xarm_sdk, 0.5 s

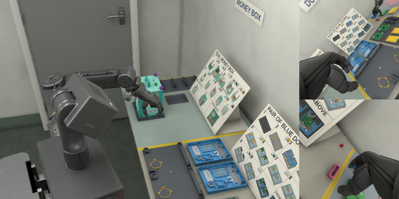R 648 -313 48, -4 -16 -99, 98 -21 0, 34, tips 13 7 104, 13 71 105, 5 37 63, -8 34 55, -18 32 50. L 432 329 265, 0 0 -100, -88 48 -1, 30, tips 13 -18 104, 20 -60 105, 5 -60 105, -8 -34 56, -18 -33 50. Base. Camera -30 -626 1092, 35 74 -58, 90 -44 -2
right.set_servo_cartesian([647.9, -312.7, 48.1, -179.9, 9.6, 77.8])
right.set_gripper_position(362)
right.move_thumb(12.7, 7.1, 104.4)
right.move_index(12.9, 71.3, 105.5)
right.move_middle(4.8, 36.7, 62.8)
right.move_ring(-8.3, 33.7, 55.4)
right.move_little(-18.3, 32.5, 49.8)
left.set_servo_cartesian([431.8, 329.2, 264.5, -179.7, -0.1, -118.6])
left.set_gripper_position(313)
left.move_thumb(13.0, -18.0, 104.2)
left.move_index(20.2, -60.4, 105.0)
left.move_middle(5.3, -60.3, 104.9)
left.move_ring(-8.3, -33.5, 55.7)
left.move_little(-18.0, -32.9, 50.2)
base.move(0.0, 0.0, 0.0)

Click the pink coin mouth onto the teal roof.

right.set_servo_cartesian([654.5, -310.5, 39.2, -179.9, 10.0, 75.8])
right.move_index(12.9, 71.5, 105.5)
right.move_middle(4.7, 36.6, 62.8)
right.move_ring(-8.3, 33.9, 55.7)
right.move_little(-18.2, 32.5, 49.8)
left.set_servo_cartesian([431.6, 329.3, 264.5, -179.7, -0.2, -118.6])
left.move_thumb(12.9, -18.2, 104.2)
left.move_middle(5.3, -60.9, 104.8)
left.move_ring(-8.3, -34.0, 55.4)
left.move_little(-17.8, -32.9, 50.3)
base.move(0.0, 0.2, 0.0)
